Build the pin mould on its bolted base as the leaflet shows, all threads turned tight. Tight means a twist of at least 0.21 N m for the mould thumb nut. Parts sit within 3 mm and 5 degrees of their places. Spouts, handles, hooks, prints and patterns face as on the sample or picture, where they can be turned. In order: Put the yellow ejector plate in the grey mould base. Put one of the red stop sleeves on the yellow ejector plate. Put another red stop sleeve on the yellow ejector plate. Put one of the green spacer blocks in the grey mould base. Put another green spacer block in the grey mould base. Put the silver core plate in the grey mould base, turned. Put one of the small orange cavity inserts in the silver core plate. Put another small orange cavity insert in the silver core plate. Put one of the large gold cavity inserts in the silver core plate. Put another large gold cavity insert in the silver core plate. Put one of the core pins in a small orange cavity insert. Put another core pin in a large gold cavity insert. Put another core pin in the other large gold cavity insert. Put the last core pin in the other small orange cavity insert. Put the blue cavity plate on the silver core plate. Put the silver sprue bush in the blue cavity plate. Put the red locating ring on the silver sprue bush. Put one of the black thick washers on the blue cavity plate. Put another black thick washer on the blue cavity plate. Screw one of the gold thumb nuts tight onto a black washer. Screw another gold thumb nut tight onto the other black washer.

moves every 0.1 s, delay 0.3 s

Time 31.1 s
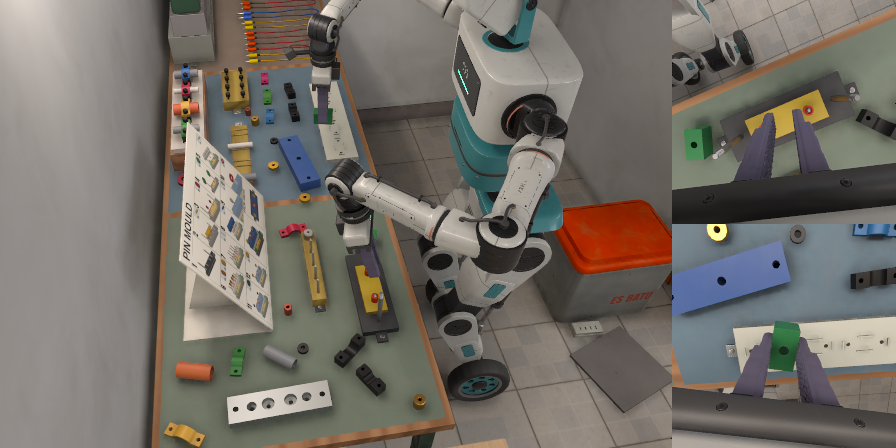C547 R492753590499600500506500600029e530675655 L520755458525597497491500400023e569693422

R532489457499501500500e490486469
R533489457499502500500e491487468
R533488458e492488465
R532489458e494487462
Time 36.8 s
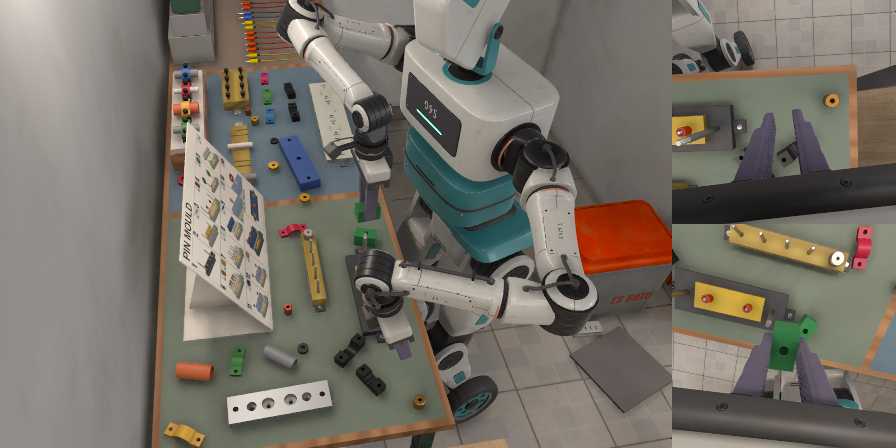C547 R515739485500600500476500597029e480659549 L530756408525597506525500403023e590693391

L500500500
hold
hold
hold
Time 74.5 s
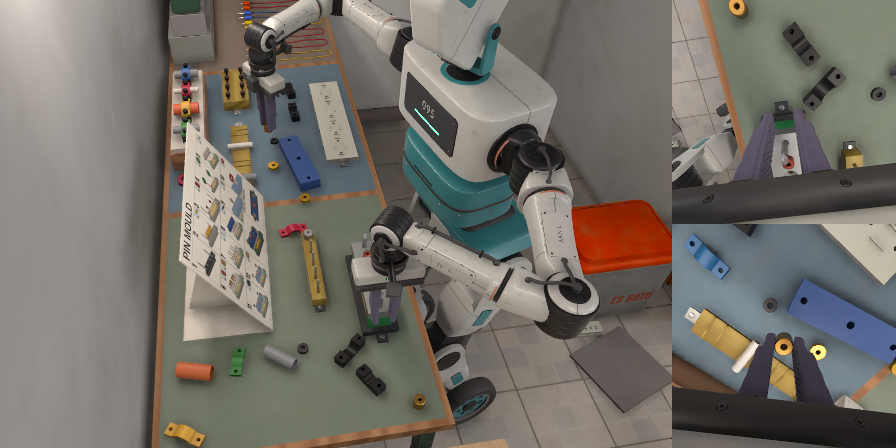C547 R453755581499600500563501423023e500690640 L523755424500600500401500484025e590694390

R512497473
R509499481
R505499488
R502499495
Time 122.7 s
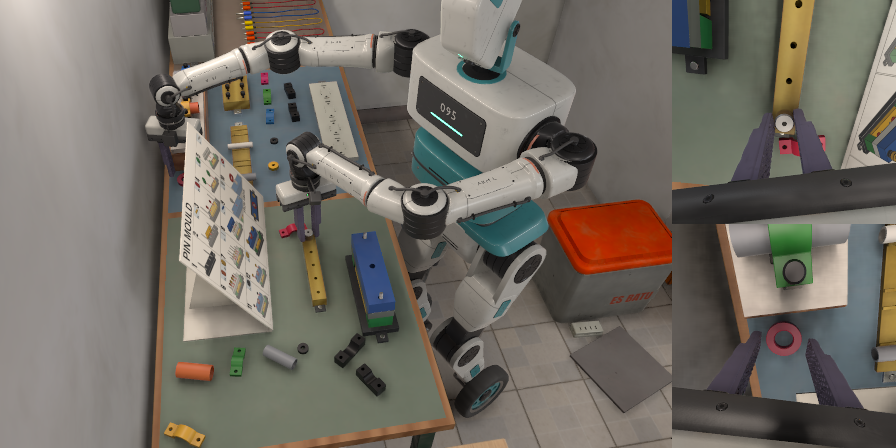C547 R397772552500600500600500490058e466695580 L482770495500600500409500459023e540700447

L500486500
L502477497500502500500
L506471493500505500500
L516472483500509500500
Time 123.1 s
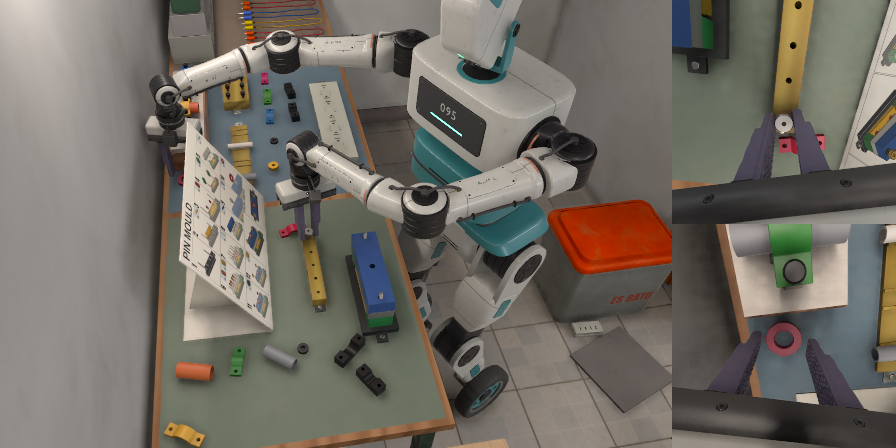C547 R397772552500600500600500490058e466695580 L482768495500600500409500459023e540699447

L527476473500511499500
L533479466500512499500e523489459
Re500498500 L535480464500513499500e527489459
L536480464500514499500e530492461
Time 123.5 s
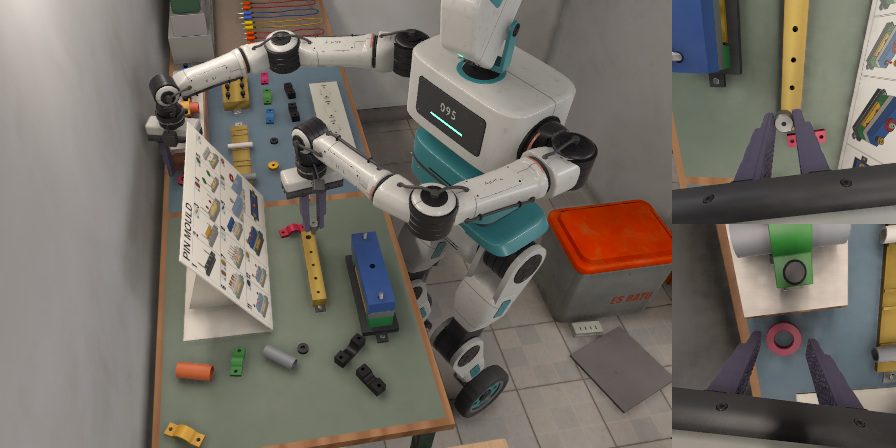C547 R397772552500600500600500490058e466695580 L487756490499600500405499468023e543694441

L536481464500513499500e532493464
L535481464500513499500e534493467
L533484465500513499500e533495472
L529491470500511499500e531497477
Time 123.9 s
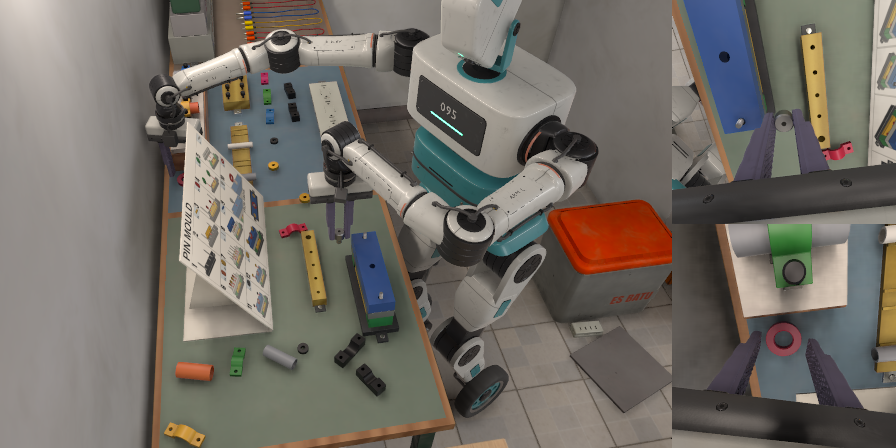C547 R397772552500600500600500490058e466695579 L503747474499600500401499487023e554690423

L523499477500508499500
R500500501 L514506486499506499500
L506508494500504499500
hold
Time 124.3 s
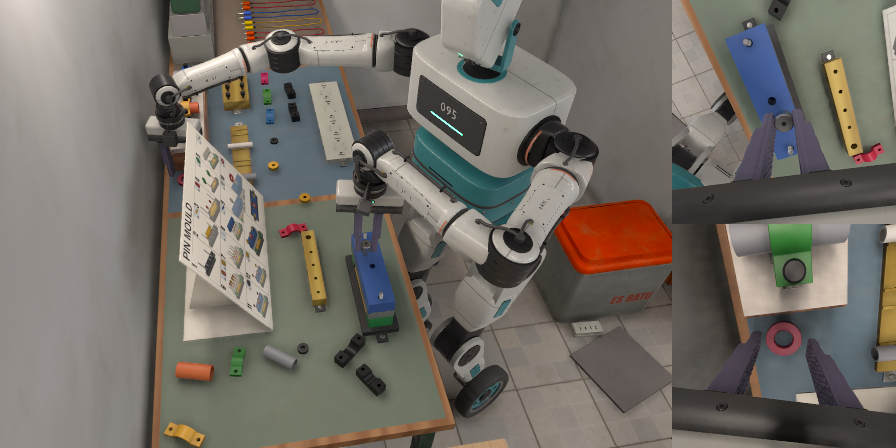C547 R397772552500600500600500490058e466695579 L516742460499600500400499505023e570688410

hold
hold
R500506500 L499503500
R500511500 L499507500
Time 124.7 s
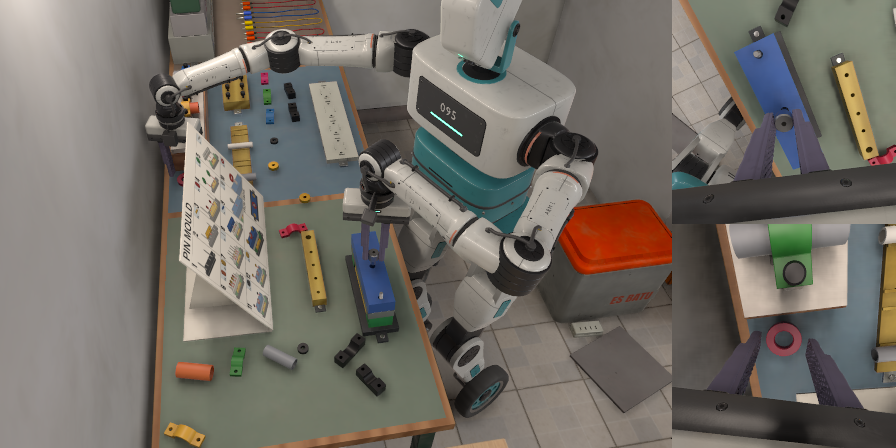C547 R397772552500600500600500490058e466695580 L519744457500600500400500510023e574689407

R499511500 L499511500
R499509500 L500512500
R500506500 L500512500
L500512500
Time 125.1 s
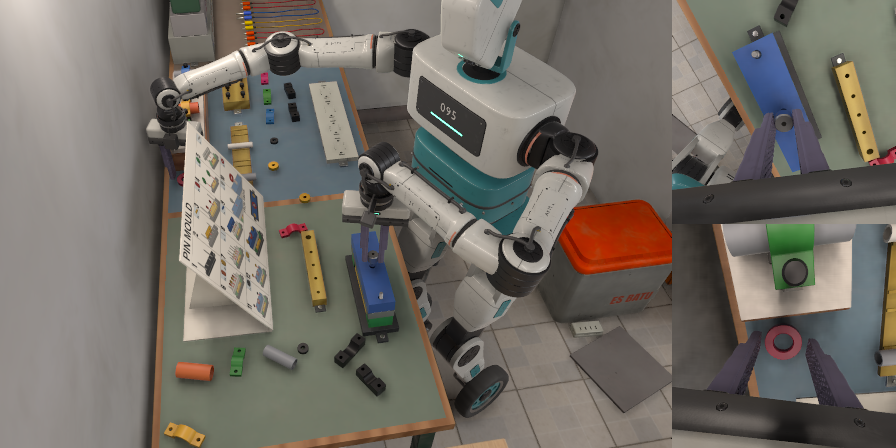C547 R397775552500600500600500490058e466696579 L519746457500600500400500510023e574690407

L500509500500500500500
hold
hold
hold
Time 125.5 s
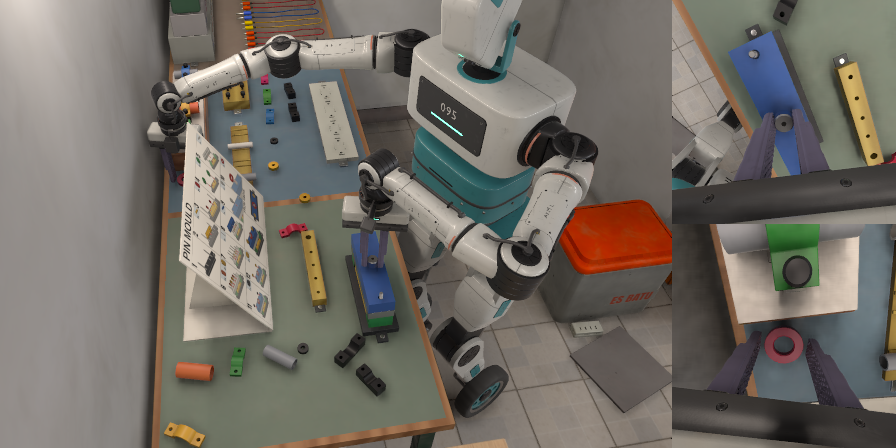C547 R397777552500600500600500490058e466698578 L519750457500600500400500510023e574692407

L500507500
L500510500
L500509500
hold
hold
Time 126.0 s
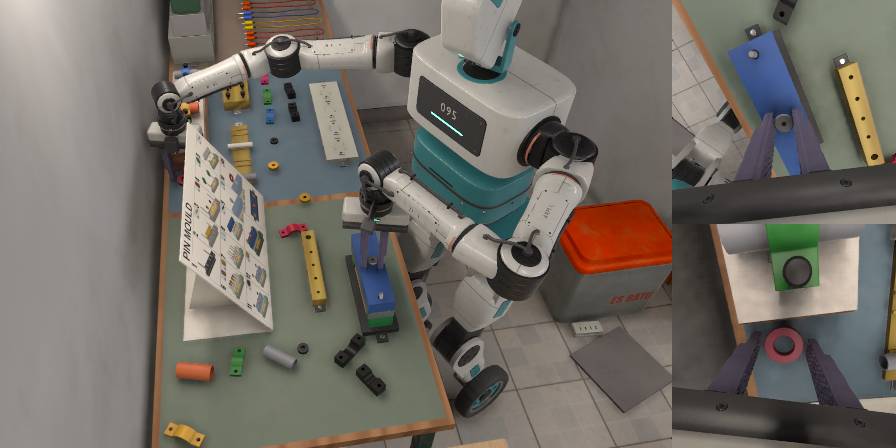C547 R397777552500600500600500490058e466698578 L519751457500600500400500510023e574693407

L500503500
R500500500500500500460 L500501500500500500510
R500500500500500500460 L500500500500500500508
R500500500500500500460
R500500500
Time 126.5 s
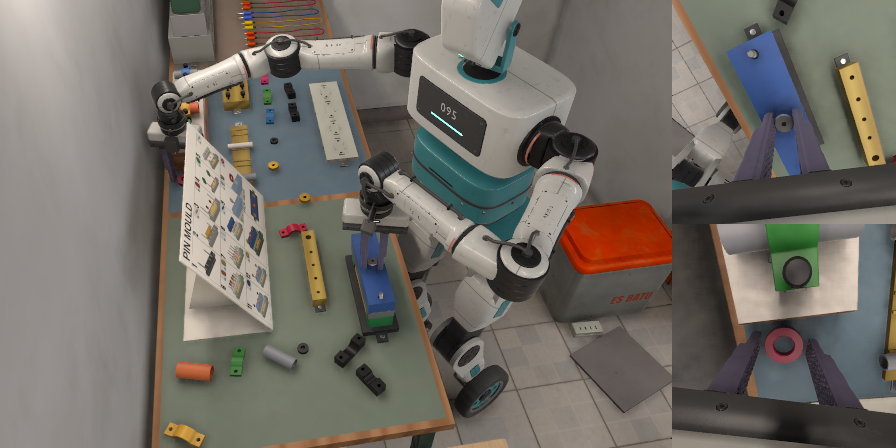C547 R397777552500600500600500490058e466697579 L519752457500600500400500510023e574693407

hold
R500500500500500500490
R500499500500500500490 L500499500
R500494499500500500490 L500494500
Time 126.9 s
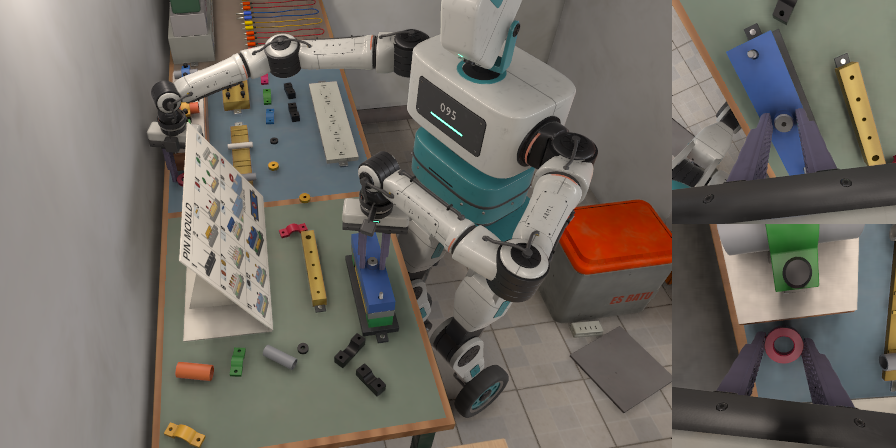C547 R397777552500600500600500490047e466697579 L519752457500600500400500510031e574693407

R500487498 L499488499
R503476495 L498482496
R505466491 L496482490
R508461489500498500500 L490493478
R512460489500495500500 L485507467
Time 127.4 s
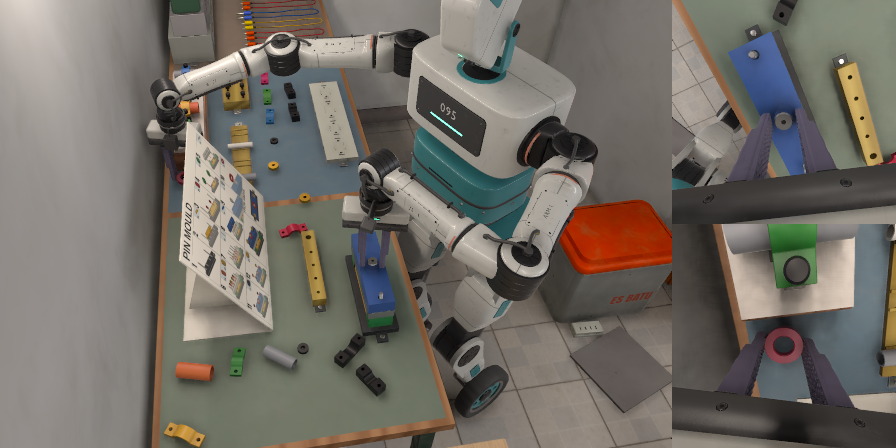C547 R397774552500600500600500490047e466696579 L519749457500600500400500510031e574692407

R520459491500492499500 L481516459
R529461493500490499500 L479518456e505505497
R539469498500490500500 L478518455
R547479503500490499500 L479518456
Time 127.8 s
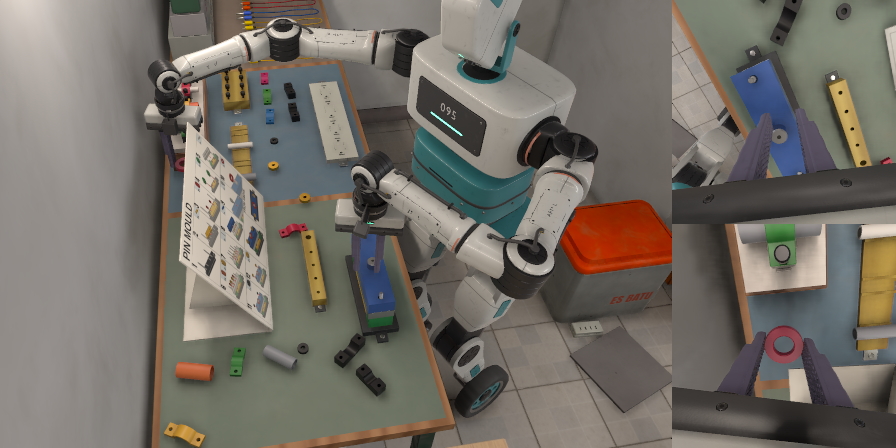C547 R401757547499600500600501494047e467688584 L514746448500600500400500510031e576691406

R551489502500489498500 L482516462
R553496498500489498500e513498530 L485513469
R552498489500489499500 L489509479
R549499481500489498500 L494505488
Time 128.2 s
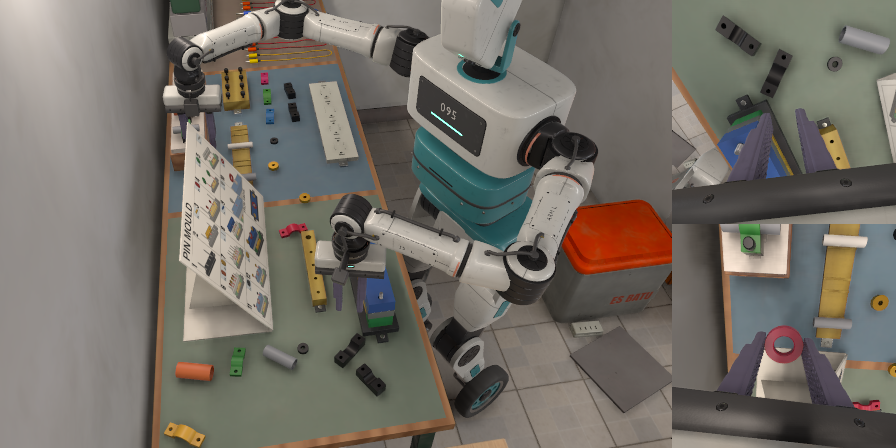C547 R417743546498600500600502509047e471682599 L505754428500600501400500510031e576694406

R546501473500489498500 L497503494
R544502468500489499500
R541502465500489499500
R539501463500490499500e491493476
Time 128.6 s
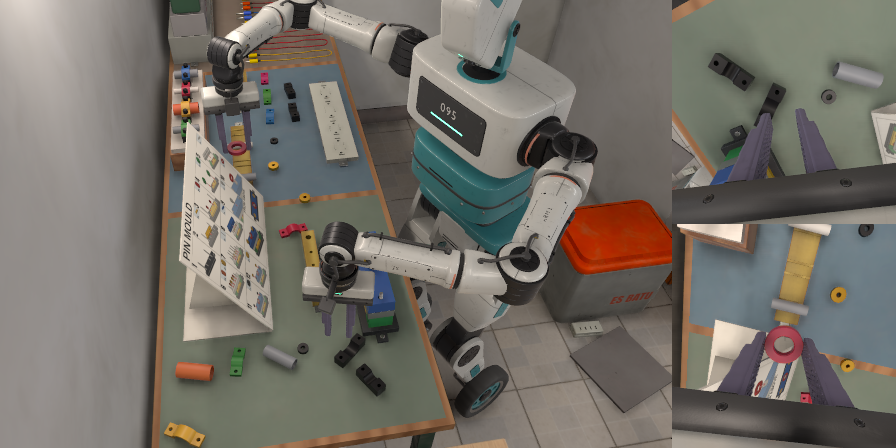C547 R439742542499600500596501526047e475682608 L500758418500600500400500510031e575696407

R538502461499490499500e491492472
R536502461499489499500e491494467 L500500500
R535502460500489499500e492493464
R536502460500489500500
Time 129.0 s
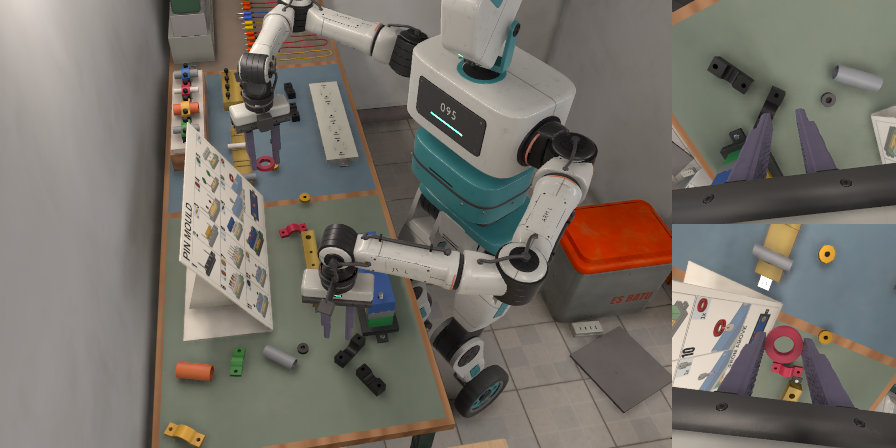C547 R458742527499600501591501542047e472680600 L500758418500600500400500510031e575696407

R535502460499489500500
R535501460499489499500
R535501461499490499500
R535502460499490500500
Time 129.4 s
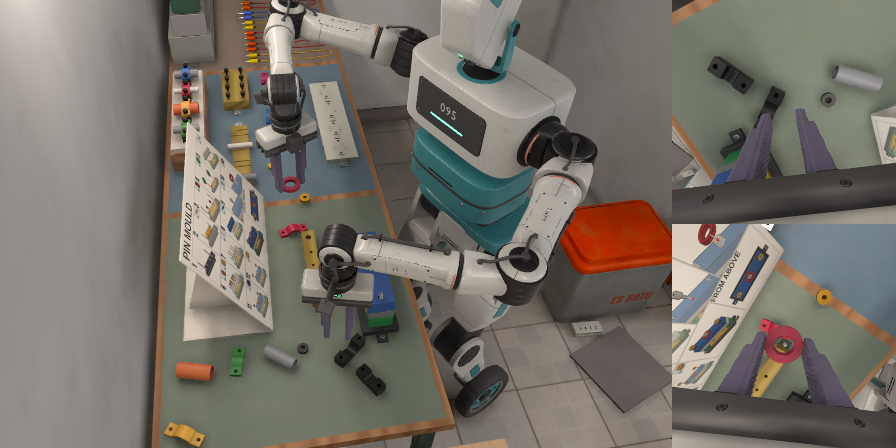C547 R474743509499600501583500556047e468676583 L500758418500600500400500510031e575696407

R535502460500489500500
R535502461500489500500e511496453
R534501462499490500500e514496456
R533501463499491500500e515499460
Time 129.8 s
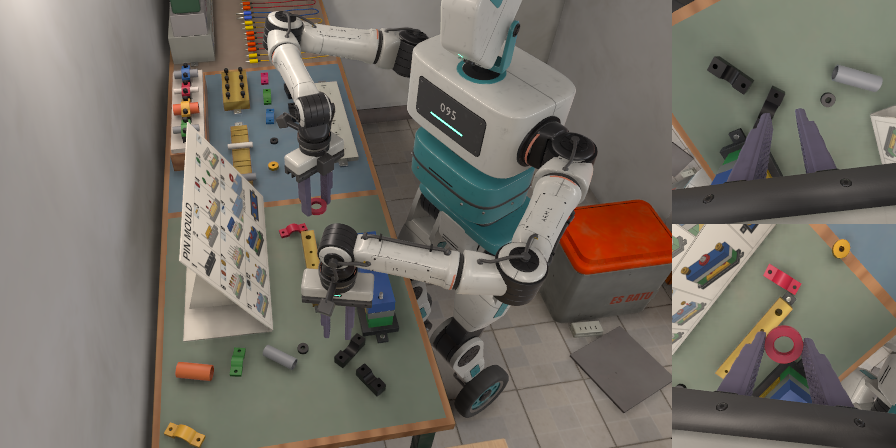C547 R490744491500600500572500569047e469675563 L500758418500600500400500510031e575696407

R532502464499494499500e518500460
R530501465499497500500e519502463
R525501469e519501468
R520501474
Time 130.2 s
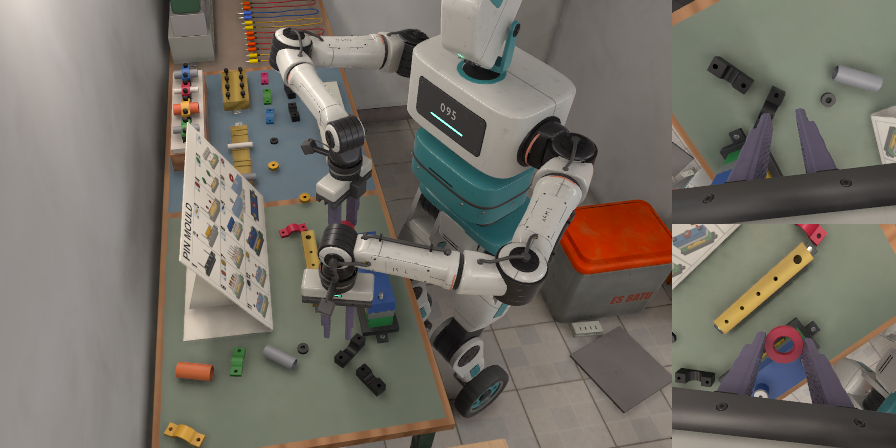C547 R505745474500600501560500580047e475674542 L500758418500600500400500510031e575696407

R514500482
R508500489
R503500495
R501500499
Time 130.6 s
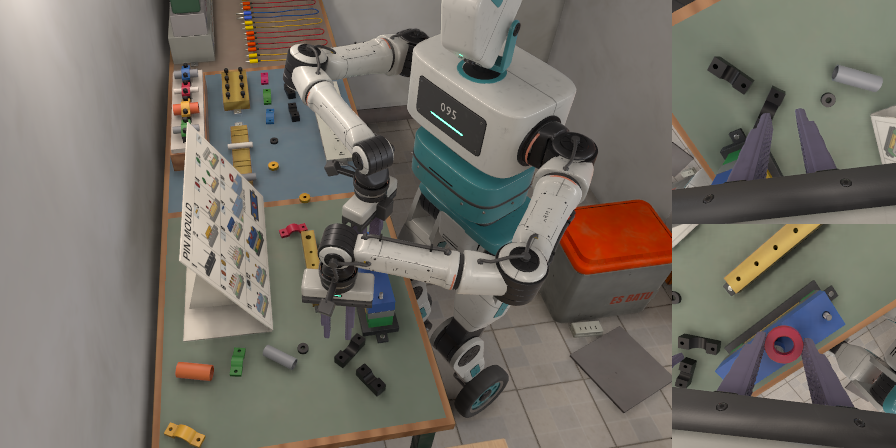C547 R518745459499600500558500581047e485675526 L500758418500600500400500510031e575696407

hold
hold
R499503500
R499507500
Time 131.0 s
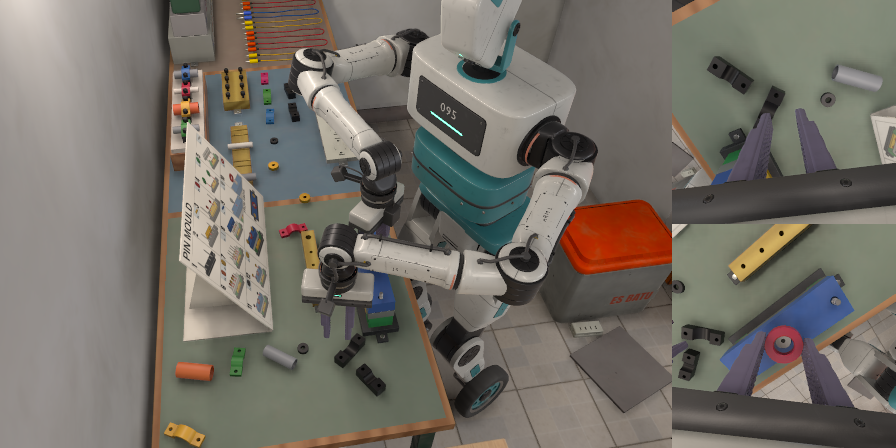C547 R519745457500600500558501581047e486675525 L500758418500600500400500510031e575696407

R500511500
R500513500
R500511500
R500509500
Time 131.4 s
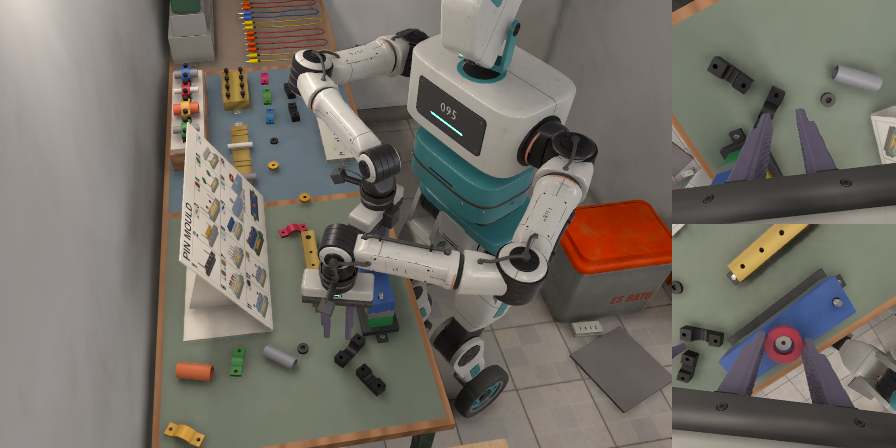C547 R519747457500600500558500581047e486676525 L500758418500600500400500510031e575696407

R500505500
hold
hold
R500501500500500500510
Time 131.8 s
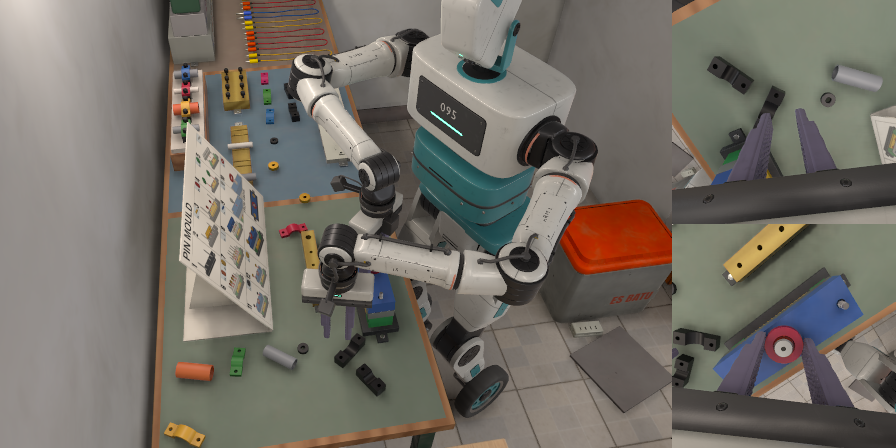C547 R519752457500600500558501581047e485678524 L500758418500600500400500510031e575696407

R500501500500500500508
hold
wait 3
R500496500 L498501500
R500491500 L495504501500501500500
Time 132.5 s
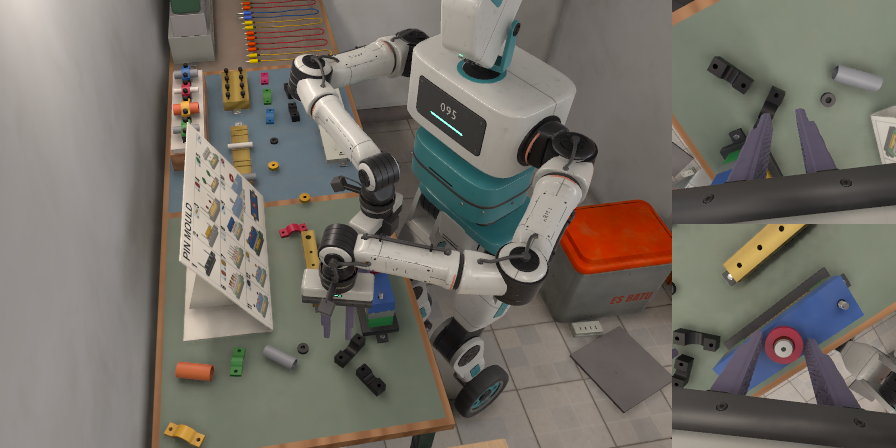C547 R519752457500600500558500581055e485678524 L500758418500600500400500510031e575696407

R498486504 L490508502500504500500
R494483512 L483513502500507500500
R488487523 L477517503500509500503
R483497536 L474520504500511500500
